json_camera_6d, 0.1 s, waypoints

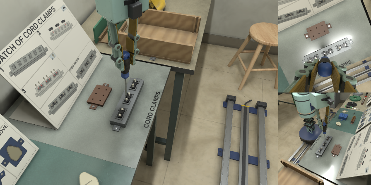R -43 -102 810, 0 70 71, 76 -47 46, 32. Camera 726, 0 -70 -71
{"arm": {"position": [-0.043, -0.102, 0.810], "rotation": [-0.655, -0.540, 0.529, 0.755, -0.469, 0.458], "gripper": 0.032}}

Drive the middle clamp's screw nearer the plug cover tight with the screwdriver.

{"arm": {"position": [-0.042, -0.103, 0.811], "rotation": [-0.786, -0.444, 0.430, 0.618, -0.564, 0.547], "gripper": 0.000}}
